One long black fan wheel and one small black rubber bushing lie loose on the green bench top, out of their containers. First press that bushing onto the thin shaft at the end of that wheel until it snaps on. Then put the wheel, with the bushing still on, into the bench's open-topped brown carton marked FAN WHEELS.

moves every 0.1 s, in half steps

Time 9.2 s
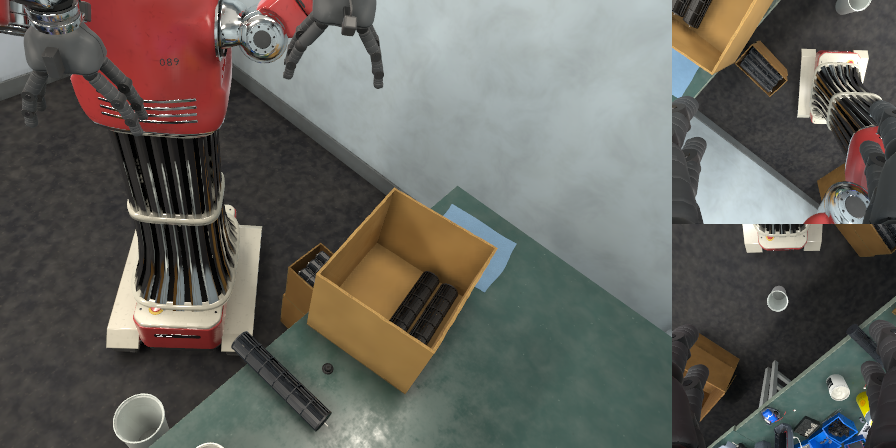C550 R426629393500600500600500504126t518426647i518574647m482574647r482426647e347585412 L517617424500600500400500496126t518574647i518426647m482426647r482574647e544578499

R500498503 L500498503
L501498502
R500496500 L506500501498498501500
L511502501498494504500
L520504502497490505500
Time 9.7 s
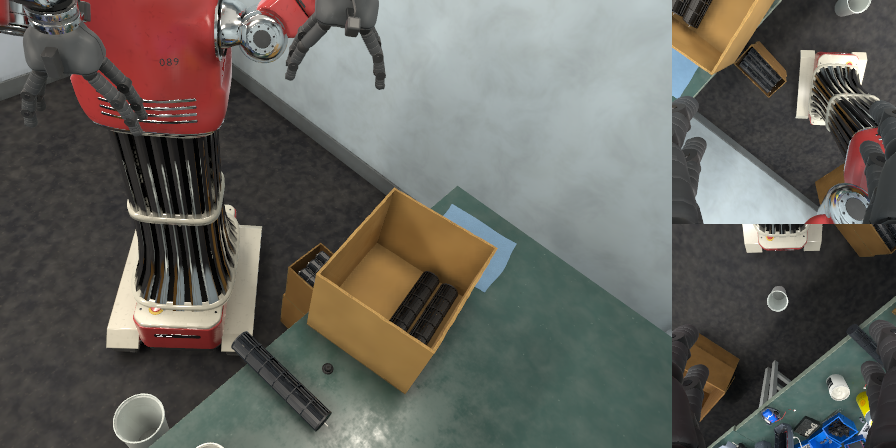C550 R426629393500600500600500504126t518426647i518574647m482574647r482426647e347585411 L518617424498600499400498494126t518574647i518426647m482426647r482574647e545579500

L528508503497488505500
R500498503 L535512503496484508500
L540518502496480511500e534544511
L543524499496478514500e539554510
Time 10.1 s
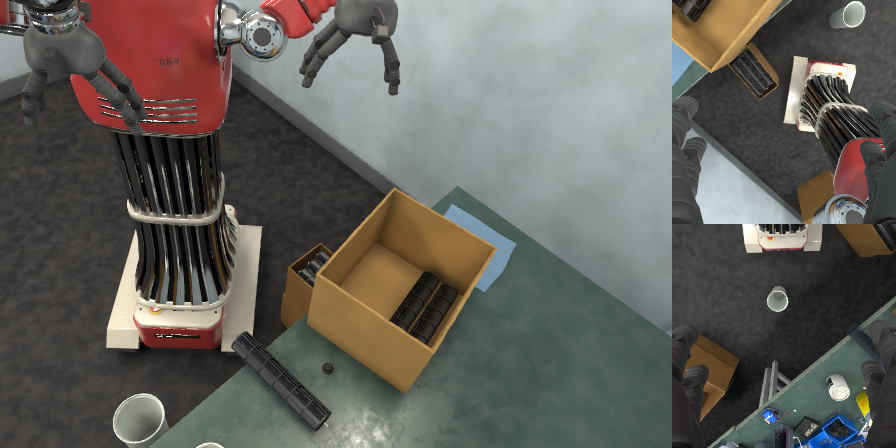C550 R426629394500600500600500504126t518426647i518574647m482574647r482426647e347585411 L525620424492600496402491482126t518574647i518426647m482426647r482574647e550586502

L544530498496478514500e540560509
L545538495497476515500e541566506
L542546492498476517500e538570500
L537552486501476517500e539576495
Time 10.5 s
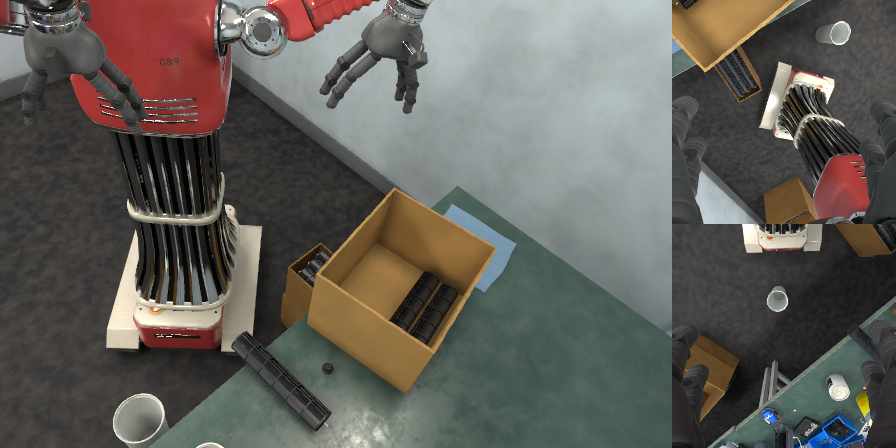C550 R426629394500600500600500504126t518426647i518574647m482574647r482426647e347585411 L533627423483598491407481468126t518574647i518426647m482426647r482574647e559601504

L531558478501476517500e538580483
L522564473504478518500e536584474
L510568467505480516500e531584462
L499566460507484515500e526582456
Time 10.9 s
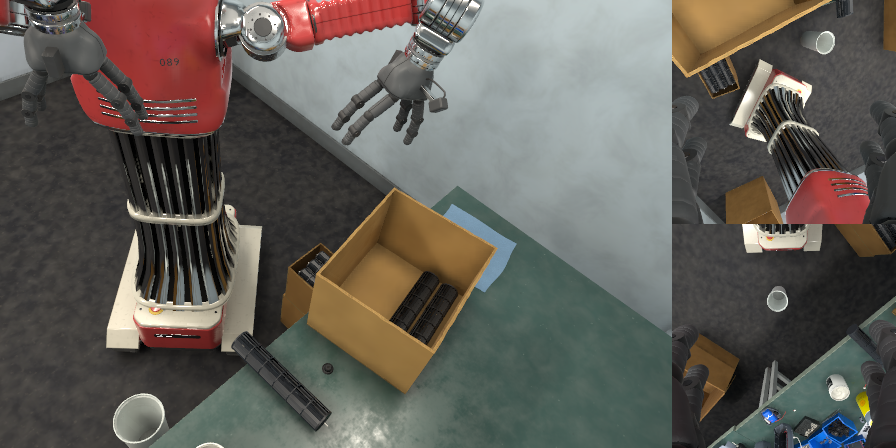C550 R426629394500600500600500504126t518426647i518574647m482574647r482426647e347585411 L539643417469595489419468450126t518574647i518426647m482426647r482574647e567619498

L486566453508486514500e521578443
L475564446509488511500e516574434
L464560442509488508500e508566427
L454552439509490505500e502556422
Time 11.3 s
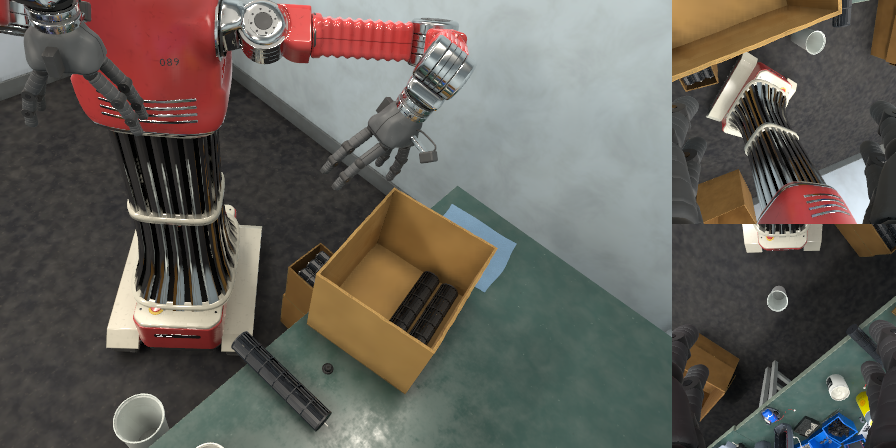C550 R426629393500600500600500504126t518426647i518574647m482574647r482426647e347585412 L534657405462592492428465440126t518574647i518426647m482426647r482574647e570635484

Re500500500 L448546437510490503500e495546420
L439536433507490499500e490532413
L434526430505490496500e484522408
L431520432504490492500e480516414
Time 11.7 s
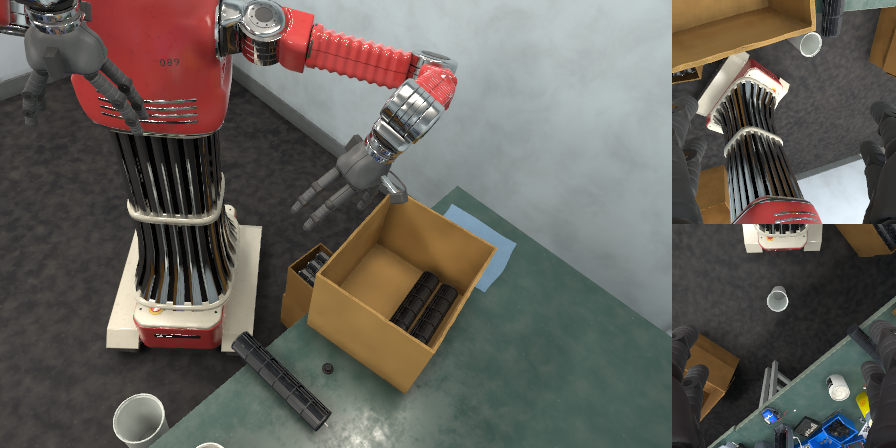C550 R426629393500600500600500504126t518426647i518574647m482574647r482426647e347585412 L521666391462592495432469433126t518574647i518426647m482426647r482574647e568643465

L437514443503490490500e478506423
L436508448501492489500e474498426
L440502453498492488500e473492434
L444500458498492488500e473484440
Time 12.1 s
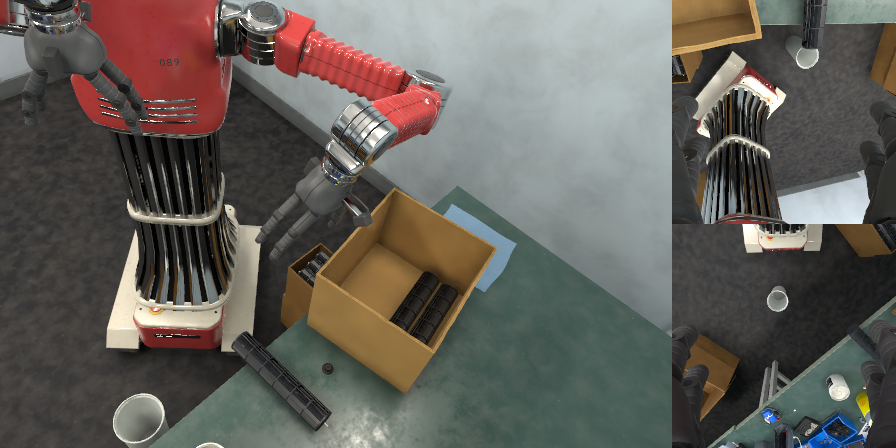C550 R426629394500600500600500504126t518426647i518574647m482574647r482426647e347585412 L509669380469595495434475429126t518574647i518426647m482426647r482574647e563643448

L449498464498494488500e473482447
L456496471496496488500e475484456
L463494476497496490500e479482463
L469494481498496491500e482482471
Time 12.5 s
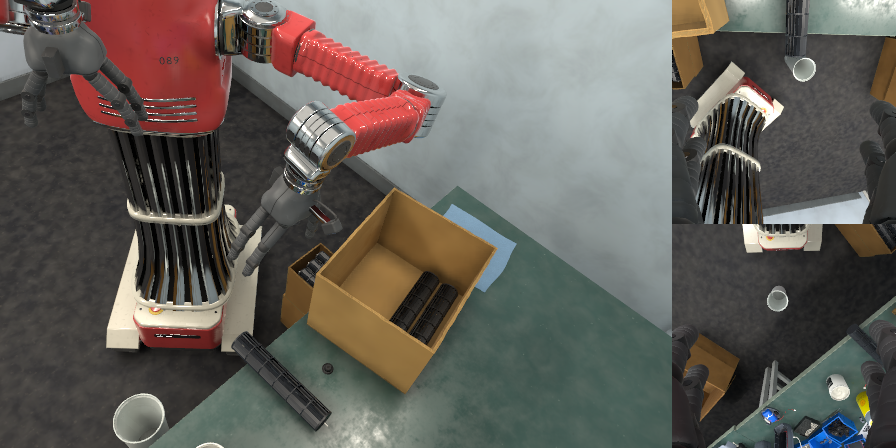C550 R426629393500600500600500504126t518426647i518574647m482574647r482426647e347585411 L498669371478597493436480426126t518574647i518426647m482426647r482574647e557639438

L476492486497496492500
L483492491496496495500
L490496497498498497500
hold
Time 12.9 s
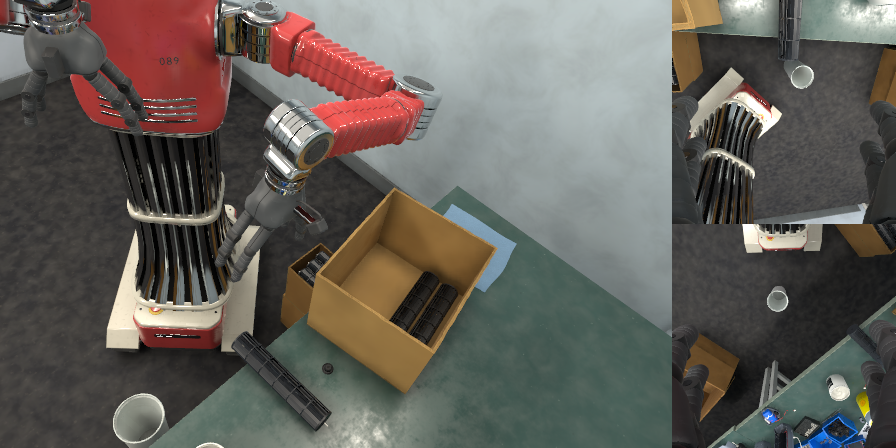C550 R426629393500600500600500504126t518426647i518574647m482574647r482426647e347584411 L494668369483598491437481425126t518574647i518426647m482426647r482574647e554637434

hold
hold
hold
hold
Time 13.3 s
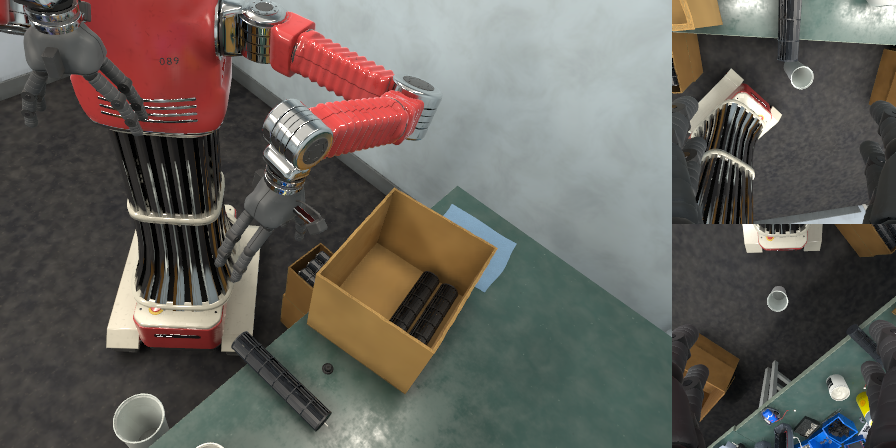C550 R426629393500600500600500504126t518426647i518574647m482574647r482426647e347584411 L494668369483598490437481425126t518574647i518426647m482426647r482574647e554637434

L500496503
L500494503
hold
hold
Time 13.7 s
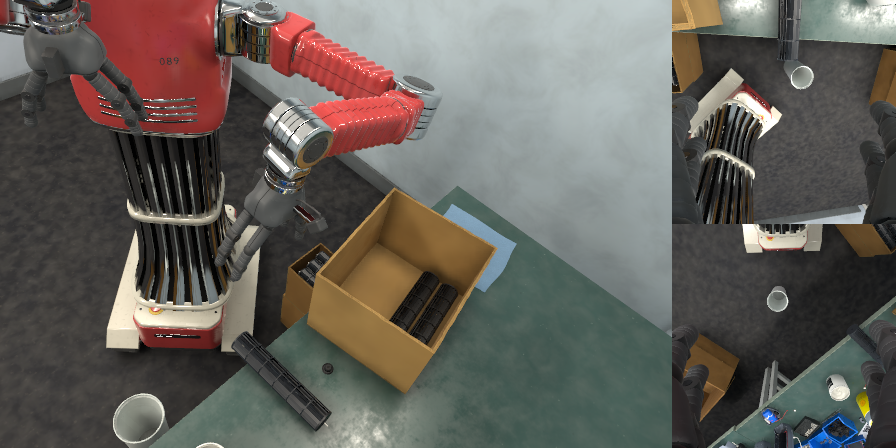C550 R426629393500600500600500504126t518426647i518574647m482574647r482426647e347584411 L494668369483598490437481425126t518574647i518426647m482426647r482574647e554637434

hold
R500504500499500496500t500503500i500497500m500497500r500503500 L504506489500500497500t500497500i500503500m500503500r500497500
R499514498498500488500t500506500i500494500m500494500r500506500 L510514474503500495500t500493500i500507500m500507500r500493500
R495528494501500479500t500509500i500491500m500491500r500509500 L517526451507500492500t500491500i500509500m500509500r500491500
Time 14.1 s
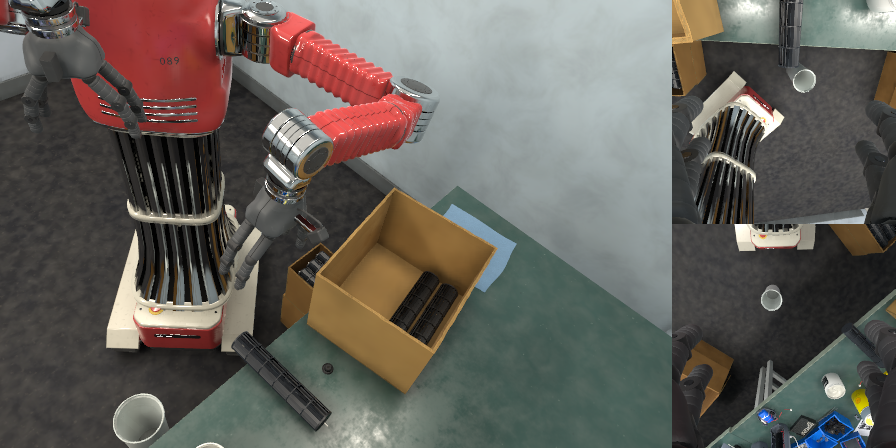C550 R426632393506600500600494504122t518431647i518569647m482569647r482431647e345586411 L496670365485599492436484425122t518569647i518431647m482431647r482569647e553637432

R494538489500502472500t500510500i500490500m500490500r500510500 L522538434506500488500t500490500i500510500m500510500r500490500
R494546487500502467500t500509500i500490500m500490500r500510500 L526548426507500487500t500491500i500510500m500510500r500490500
R494548489500502464500t500507500i500489500m500489500r500511500 L527554428507500487500t500493500i500511500m500511500r500489500
R494548489501502463500t500505500i500489500m500489500r500511500 L521564440504500489500t500495500i500511500m500511500r500489500
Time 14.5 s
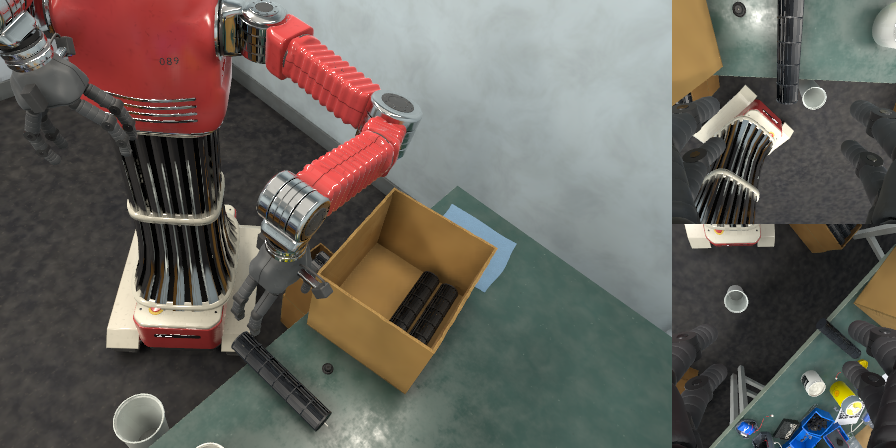C550 R425642390531595500595469503098t518442647i518556647m482556647r482444647e330597408 L502682349494600498435495424098t518558647i518444647m482444647r482556647e544639422

R494550489501502463500t500505500i500489500m500489500r500511500e428562503 L517578454501500492500t500495500i500511500m500511500r500489500
R495550491500502464500t500506500i500490500m500490500r500510500 L514590469499500493500t500494500i500504500m500504500r500496500e483528485
R495550491499502463500t500507500i500496500m500496500r500504500 L509596480501500494500t500493500i500504500m500504500r500496500
R494550489499500463500t500508500i500496500m500496500r500504500 L506594485t500492500i500504500m500504500r500496500
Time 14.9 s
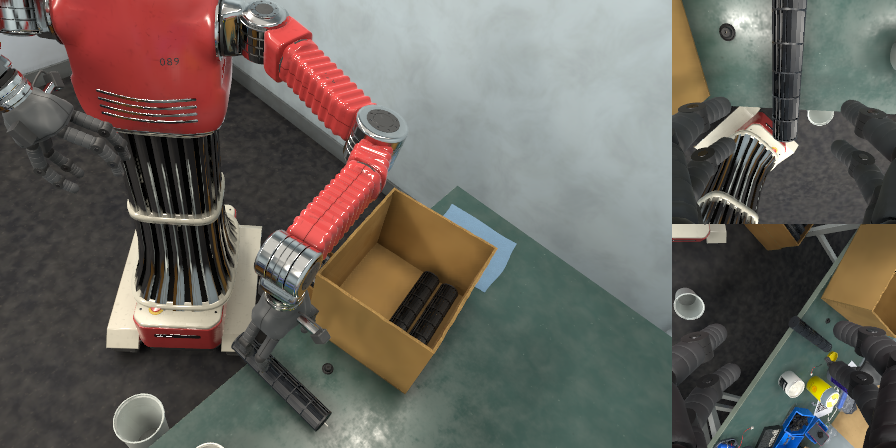C550 R425654387555583499583445502081t518450647i518546647m482546647r482454647e315611409 L505702342499600500435499424083t518550647i518452647m482452647r482548647e539645417

R493552488500500464500t500499500i500499500m500499500r500501500 L504588486500500497500t500499500i500507500m500507500r500493500
R496552488500502464500t500505500i500485499m500485499r500514499 L505566491t500489500i500523498m500523498r500477498
R497550490500502464500t500499500i500499500m500499500r500501500 L502540493499500498500t500501500i500501500m500501500r500499500
R495552491500502462500t500504500i500501500m500501500 L502518499t500498500i500495500m500495500r500505500
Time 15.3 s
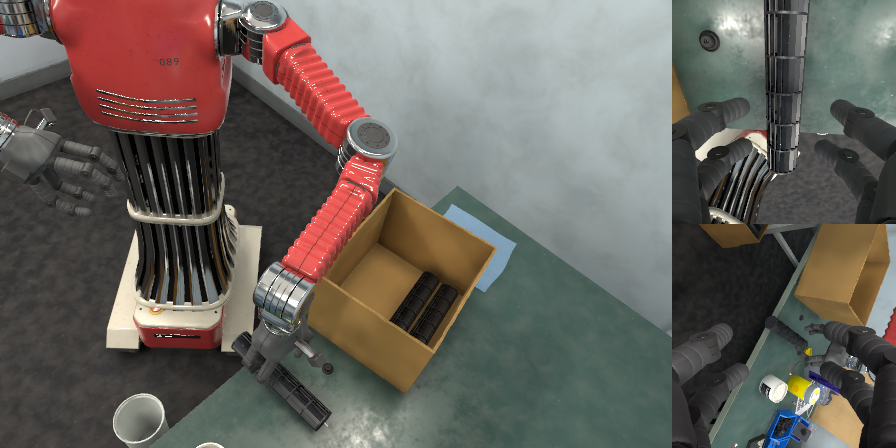C550 R425665384576565499565424501071t518453647i518539647m482539647r482460647e304628412 L505715340500600501435500424066t518545647i518463647m482463647r482537647e536652416

R496552488500502462500t500503500r500495500
R496552488499502463500
R497552490499502463500e474582528
R497552490500502464500
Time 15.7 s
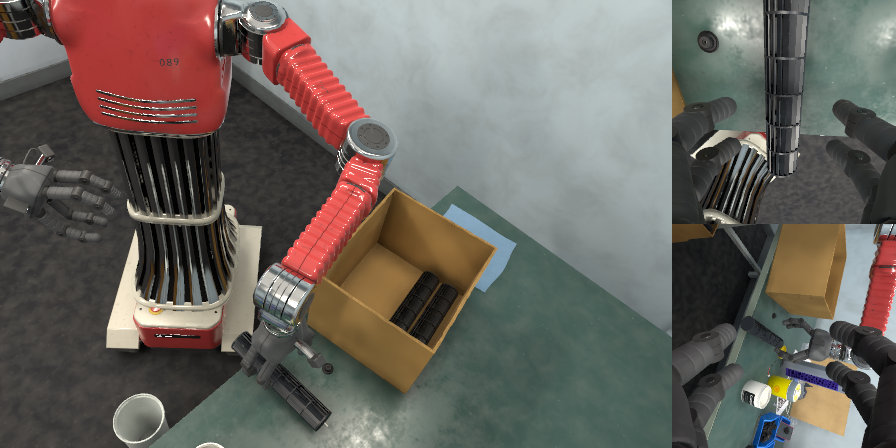C550 R425676382591542498542409500072t518456647i518543647m482543647r482457647e298647418 L505715340500600500435500424074t518545647i518455647m482455647r482545647e536652416

R496552488500502464500
R497554487500502464500e500610536
R497554490500502464500e510608538
R500548490498502466500e519608541
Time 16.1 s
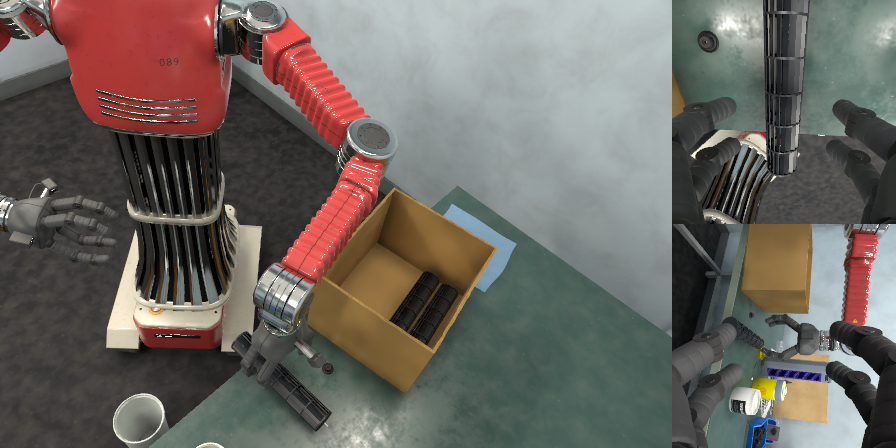C550 R424687379599517496517401499072t518456647i518543647m482543647r482457647e297669425 L506715340500600500435500424074t518545647i518455647m482455647r482545647e537652416

R500546490500502467500e528612544
R498534494499502476500e528590539
R499524498499502483500
R500508500
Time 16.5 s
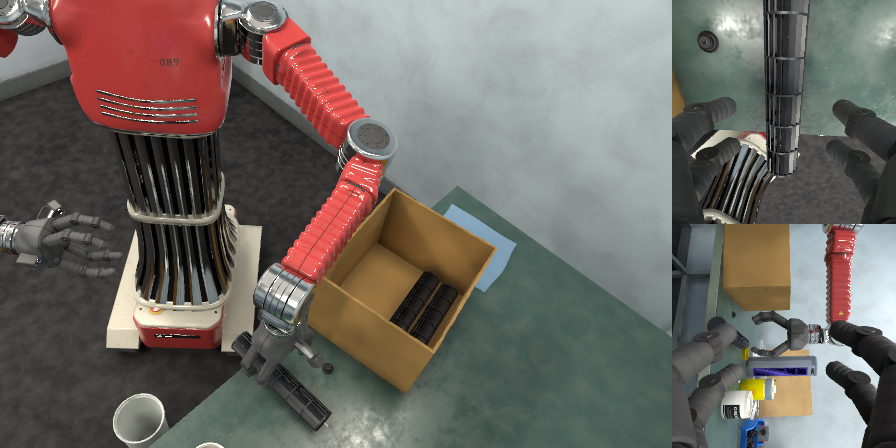C550 R424694377600501495501400500072t518456647i518543647m482543647r482457647e303688433 L505715340500600500435500424074t518545647i518455647m482455647r482545647e536652416

hold
hold
hold
hold
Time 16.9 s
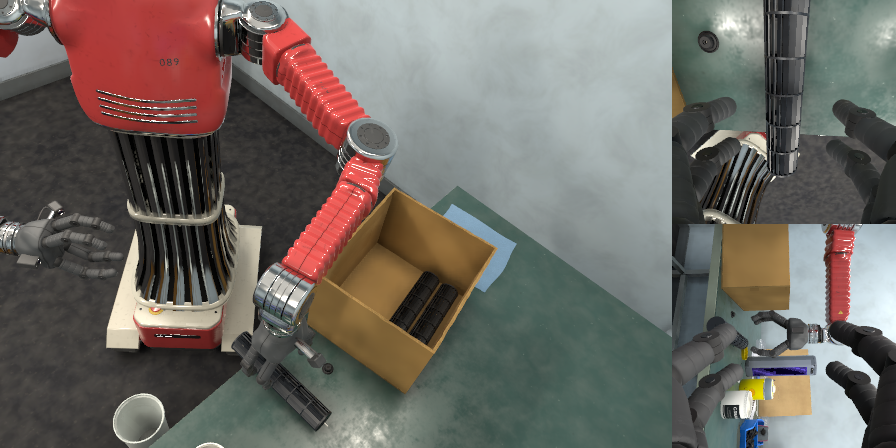C550 R424694377600501495501400500072t518456647i518543647m482543647r482457647e303689433 L506715340500600500435500424074t518545647i518455647m482455647r482545647e537652416

hold
R500496503
hold
R500496503
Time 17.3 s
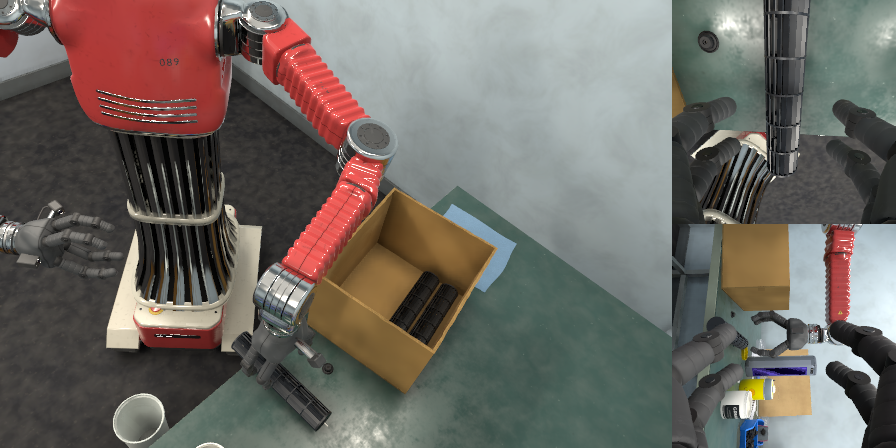C550 R424694377600501495501400500072t518456647i518543647m482543647r482457647e303689433 L506715340500600500435500424074t518545647i518455647m482455647r482545647e536652416

hold
hold
L498510501t500497500i500503500m500503500r500497500
L500524500i500506500m500506500r500494500
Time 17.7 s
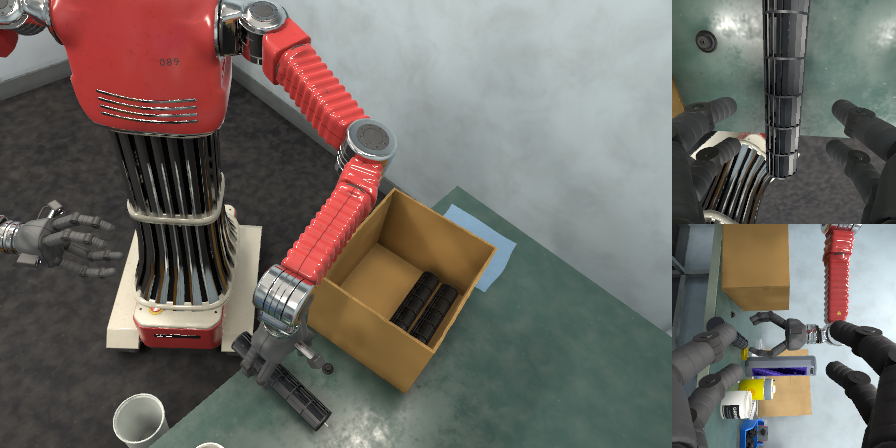C550 R424694377600501495501400500072t518456647i518543647m482543647r482457647e303688433 L505717340500600500435500424071t518543647i518456647m482456647r482544647e536652416

L500540500t500486498i500521497m500521497r500479497
L500550500500502500500t500499500i500501500m500501500r500499500
L501552502t500501500
L501546502i500491501m500491501r500509501
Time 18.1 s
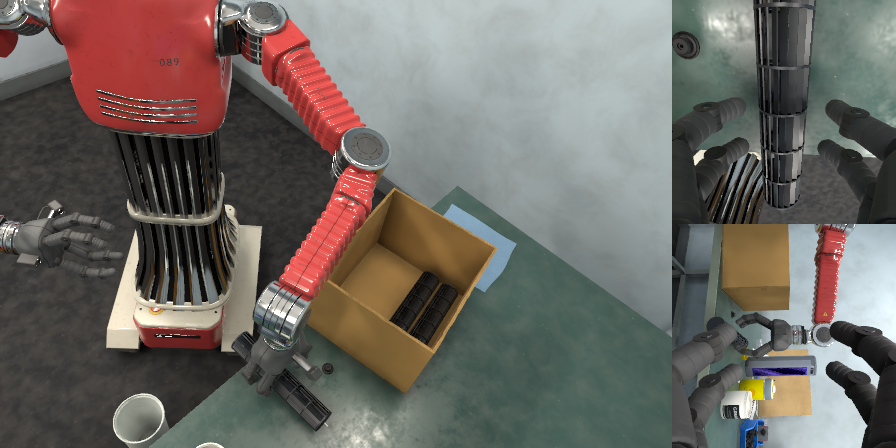C550 R424694377600501495501400500072t518456647i518543647m482543647r482457647e303688433 L506728340500600501434501425063t518540647i518461647m482461647r482539647e535657416

L500534503t500502500
L498522501
L500510503
hold
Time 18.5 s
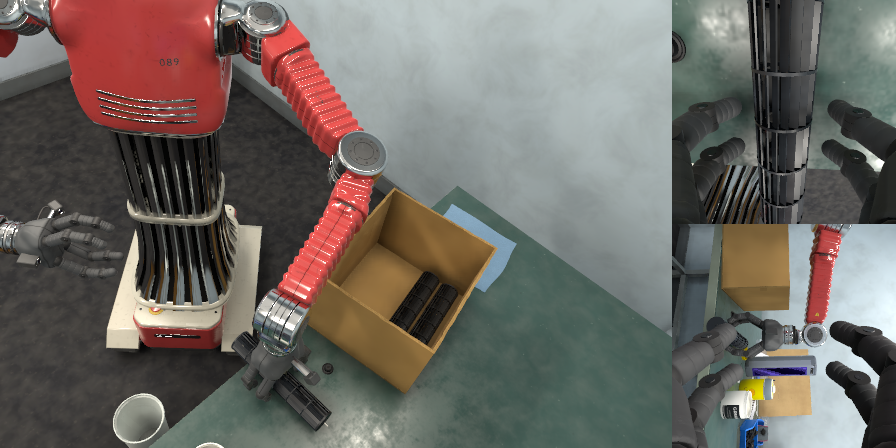C550 R424694377600501495501400500072t518456647i518543647m482543647r482457647e303688433 L506733340500600501434500425066t518541647i518459647m482459647r482541647e534660416

hold
L500496500t500498500i500502500m500502500r500498500
Lt500495500i500505500m500505500r500495500
hold
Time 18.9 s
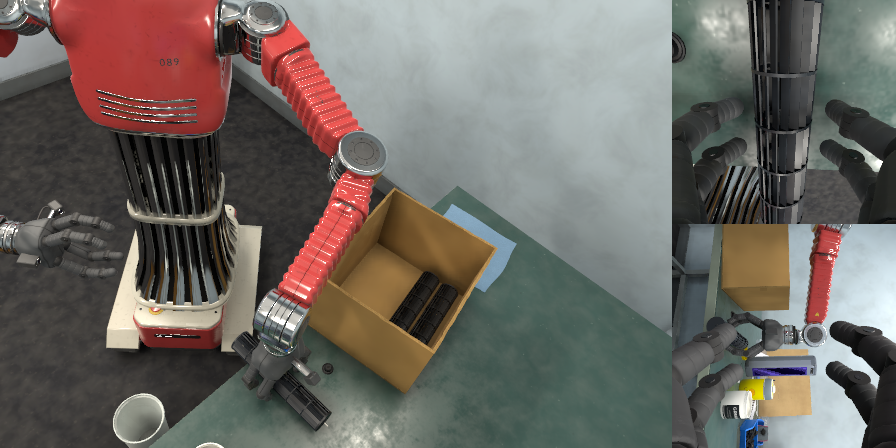C550 R424694377600501495501400500072t518456647i518543647m482543647r482457647e303688433 L506733340500600500434500425060t518538647i518462647m482462647r482538647e534660416

Lt500495500i500505500m500505500r500495500
Lt500495500i500505500m500505500r500495500
Lt500495500i500505500m500505500r500495500
Lt500495500i500505500m500505500r500495500
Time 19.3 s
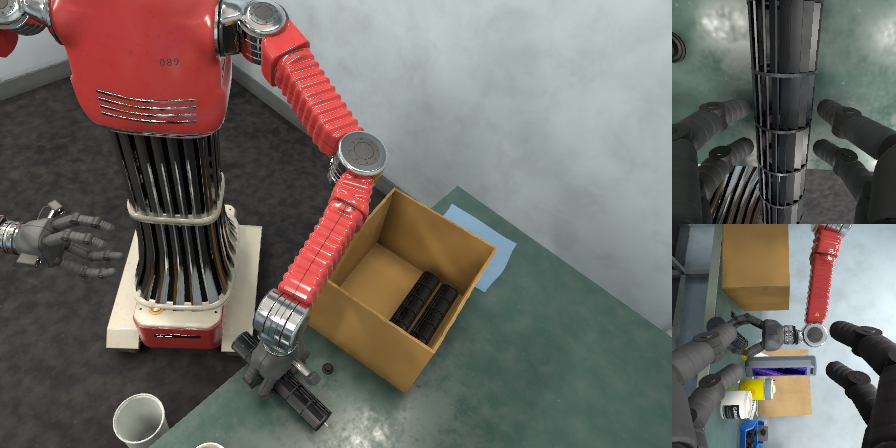C550 R424694377600501495501400500072t518456647i518543647m482543647r482457647e303688433 L506733340500600500434500425049t518532647i518468647m482468647r482533647e534660416

Lt500495500i500505500m500505500r500495500
Lt500495500i500505500m500505500r500495500
Lt500494500i500505500m500505500r500495500
Lt500498500i500502500m500502500r500498500
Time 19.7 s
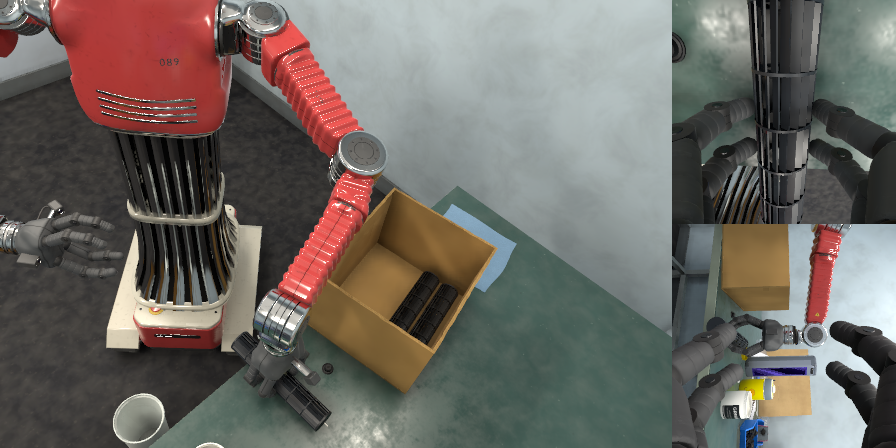C550 R424694377600501495501400500072t518456647i518543647m482543647r482457647e303688433 L506732340500600500434500425042t518528647i518470647m482470647r482529647e534660416

Lt500487496i500518495m500518495r500483495
Lt500476491i500535486m500534486r500467487
Lt500469486i500544478m500544478r500458479
hold
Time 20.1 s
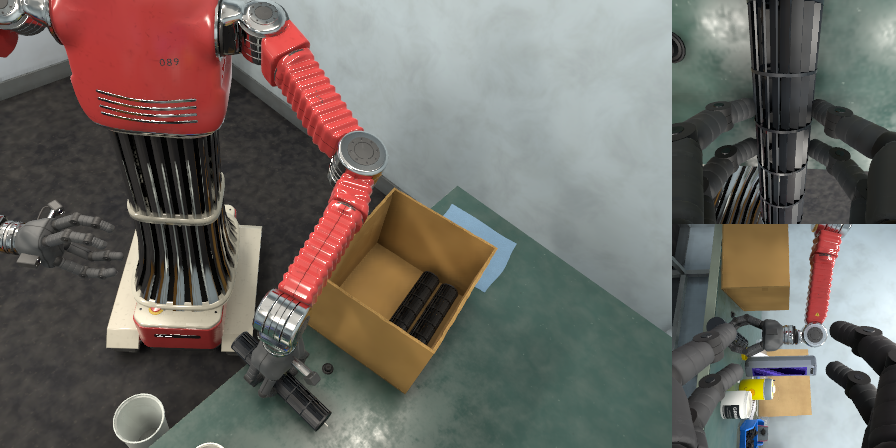C550 R424694377600501495501400500072t518456647i518543647m482543647r482457647e303688433 L506733340500600500434500425038t518526646i518472646m482472646r482526646e534660416

Lm500542479
hold
hold
R502498503 L500488503
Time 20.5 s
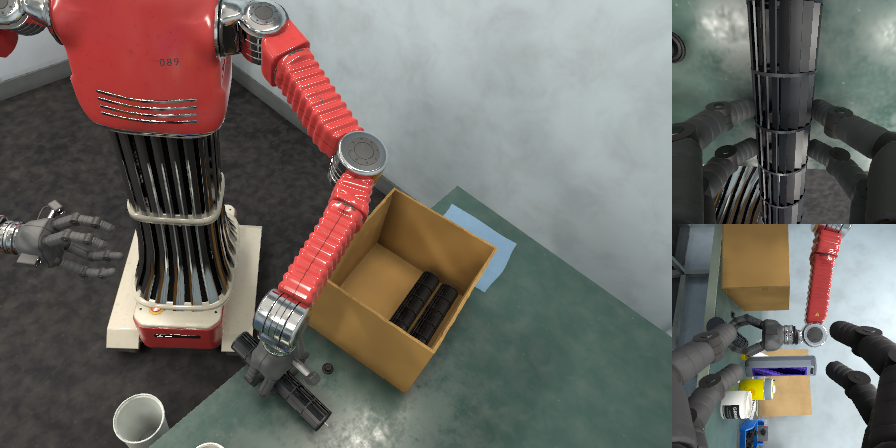C550 R424694377600501495501400500072t518456647i518543647m482543647r482457647e303688433 L506732340500600500434500425038t518526646i518472646m482472646r482526646e534660416

R504498502e508514504 L500478503
R507500502 L500462500
R510500503 L500450503
R513500500 L496442508500502500500
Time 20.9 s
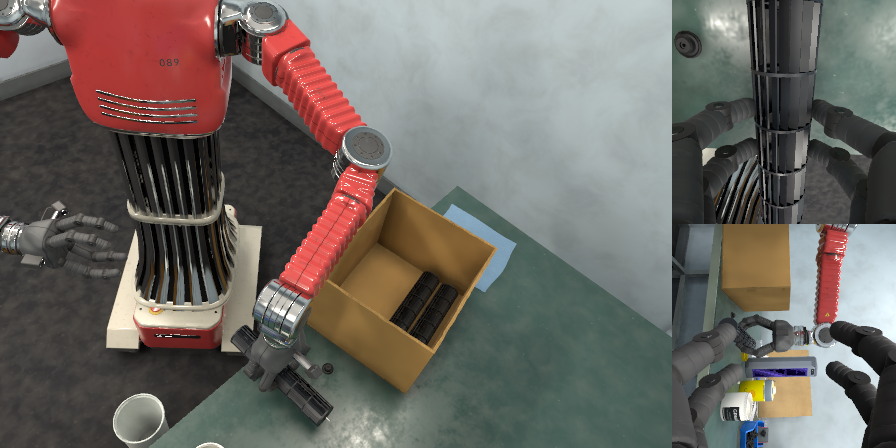C550 R425694377600501495501400500072t518456647i518543647m482543647r482457647e304691434 L505726340500600500434500425038t518526646i518472646m482472646r482526646e535657416

R516502500 L490438516500506500500
R518504501 L480444529500514500500
R521506501 L470452542500520500500
R524506501 L458464556500526500500
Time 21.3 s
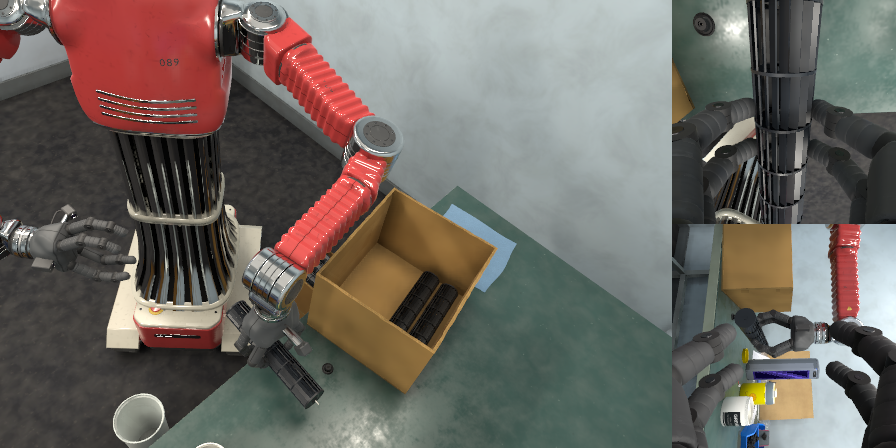C550 R430696377600501495501400500072t518456647i518543647m482543647r482457647e307692432 L500713347500600500426500433038t518526646i518472646m482472646r482526646e539652418

R527506502 L451472567500532500500
R528506500 L444476575501536502500
R530508499 L444476575503536500500e516488513
R530508499 L444478575502534499500
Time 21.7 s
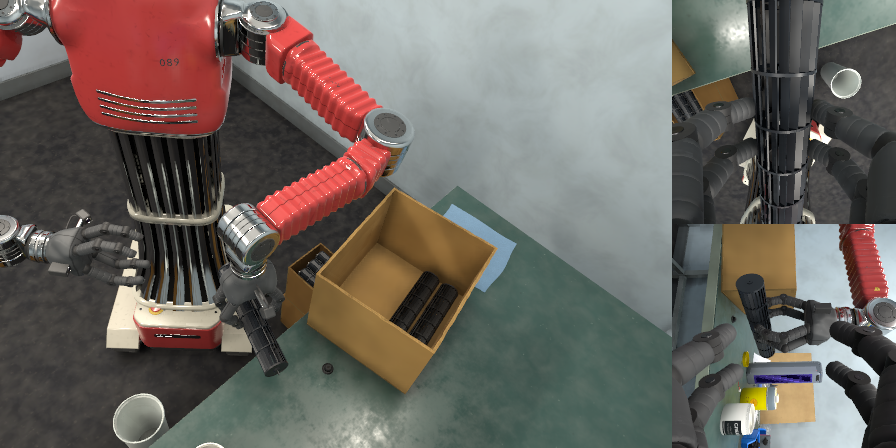C550 R437698377600500495500400500072t518456647i518543647m482543647r482457647e312695430 L488709362501600499411500455038t518526646i518472646m482472646r482526646e544650422

R528506500 L444478575501534502500
R526506500500500500500 L444478578501536502500
R521506501 L447478575503536500500
R518506501 L444478575503536500500
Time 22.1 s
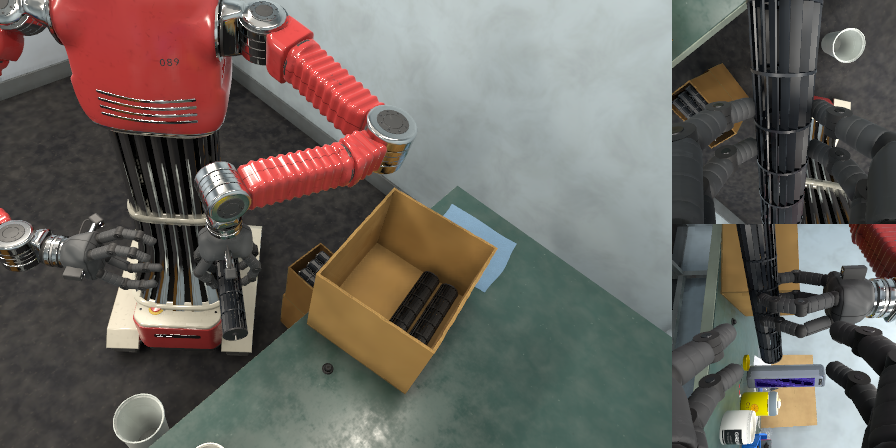C550 R442700376600500495500400500072t518456647i518543647m482543647r482457647e317697428 L476705379500600500402500480038t518526646i518472646m482472646r482526646e545649423

R517504502 L446478571500534500500
R514502502 L454480564500530500500
R511500501 L463484553501524502500
R508500501 L471488538501518502500
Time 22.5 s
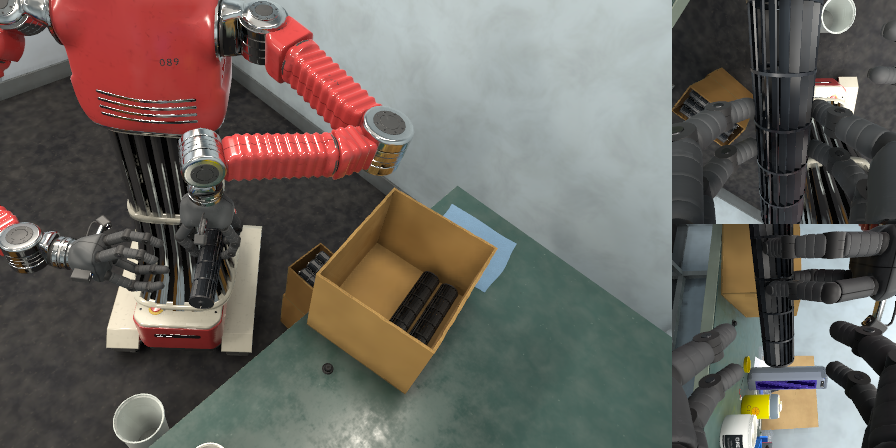C550 R445701376600500495500400500072t518456647i518543647m482543647r482457647e319698427 L467701392500600499400500501038t518526646i518472646m482472646r482526646e543649421

L481490525500512500500
R501498502 L490494513
L497496505503502500500
hold
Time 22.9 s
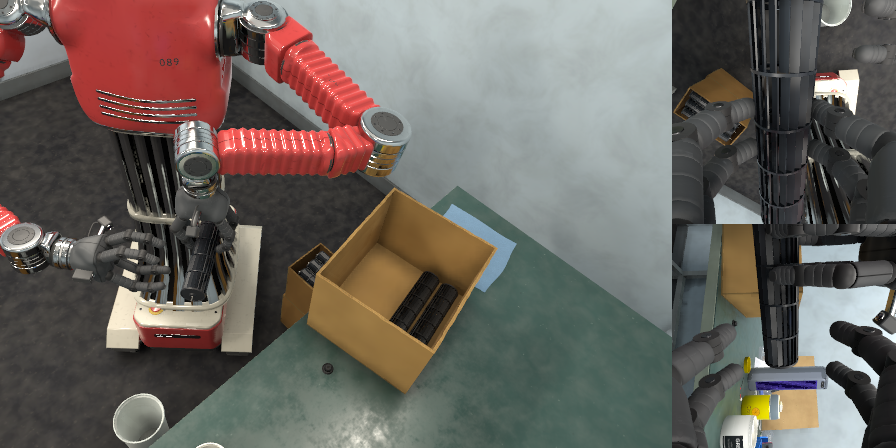C550 R445701376600500495500400500072t518456647i518543647m482543647r482457647e320698427 L465700394500600500400500505038t518526646i518472646m482472646r482526646e542648420

L501498502
R501496502
R511498501
R526498500
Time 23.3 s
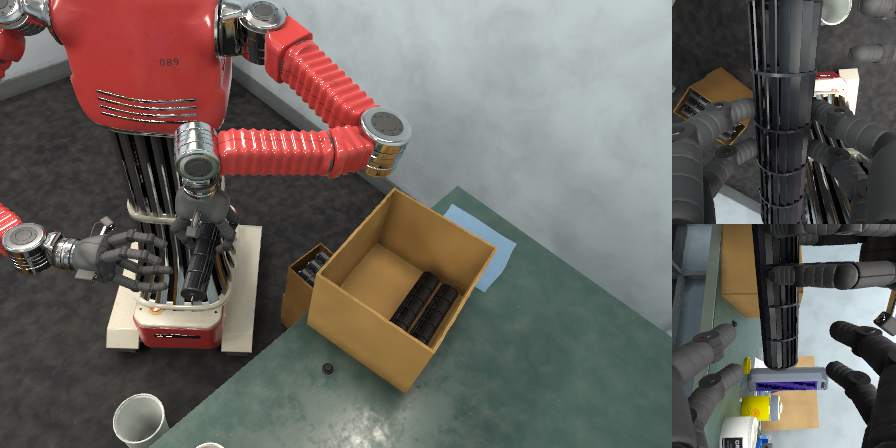C550 R447701376600500495500400500072t518456647i518543647m482543647r482457647e320698426 L465701394500600501400500505038t518526646i518472646m482472646r482526646e542648420

R543500499e531502481
R554500501502500499500e540502476
R556500499
R551498500
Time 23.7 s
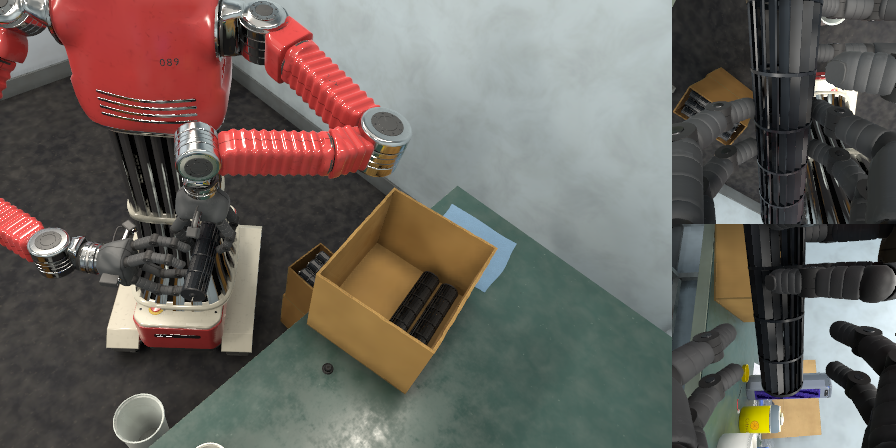C550 R457702376600500496500400499072t518456647i518543647m482543647r482457647e328699422 L465701394500600501400500505038t518526646i518472646m482472646r482526646e542648420

R541496501
R528498500
hold
hold
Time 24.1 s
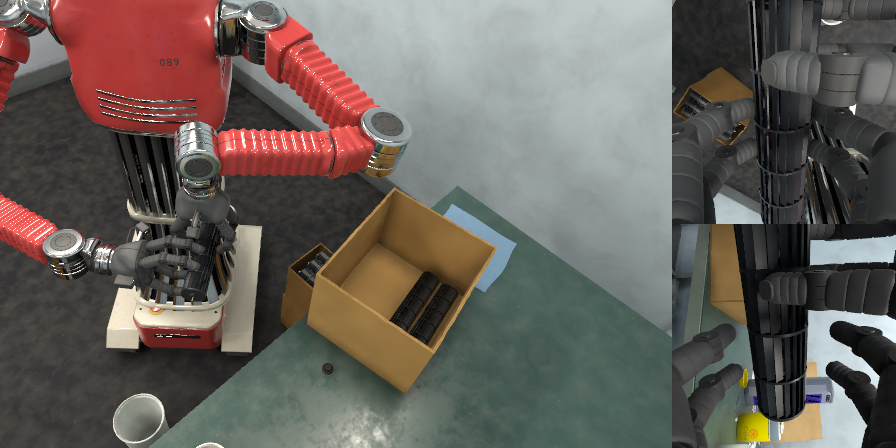C550 R463702376600500495500400499072t518456647i518543647m482543647r482457647e334700420 L465701394500600501400500505038t518526646i518472646m482472646r482526646e542648420

hold
R501496502t500501500i500499500m500499500r500502500
Rt500504500i500495500m500495500r500505500
hold
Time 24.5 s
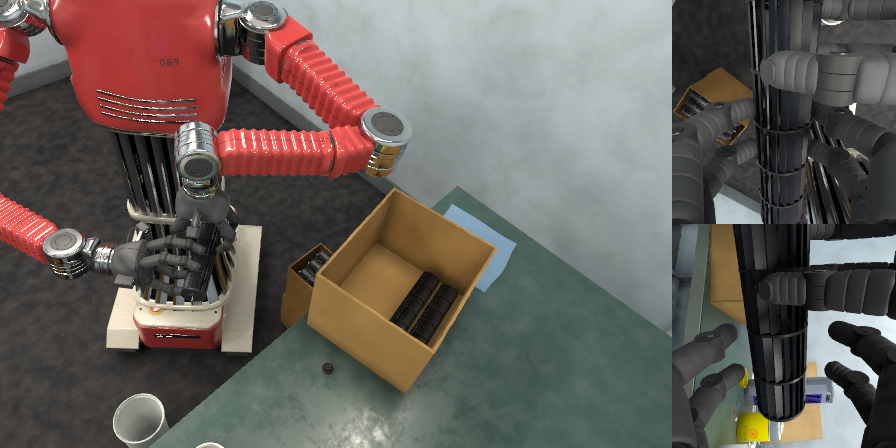C550 R463702376600500495500400499067t518458647i518541647m482541647r482459647e334699420 L465701394500600501400500505038t518526646i518472646m482472646r482526646e542648420

Rt500505500i500495500m500495500r500505500
Rt500505500i500495500m500495500r500505500
Rt500505500i500495500m500495500r500505500
Rt500505500i500495500m500495500r500505500
